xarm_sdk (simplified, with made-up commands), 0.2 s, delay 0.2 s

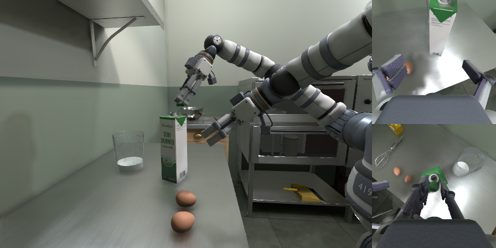R 572 -152 282, 47 36 -80, 60 -80 -1, 26. L 465 -58 182, 73 -30 -62, -34 -94 6, 120. Camera 479 507 309, 12 -98 -17, -99 -12 -1
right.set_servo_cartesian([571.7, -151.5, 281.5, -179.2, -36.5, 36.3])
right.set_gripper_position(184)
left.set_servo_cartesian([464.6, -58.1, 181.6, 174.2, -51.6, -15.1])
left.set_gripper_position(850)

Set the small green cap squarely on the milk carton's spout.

right.set_servo_cartesian([576.6, -150.2, 281.1, -179.7, -36.7, 36.2])
right.set_gripper_position(157)
left.set_servo_cartesian([521.2, -91.1, 127.8, 177.3, -68.7, -23.9])
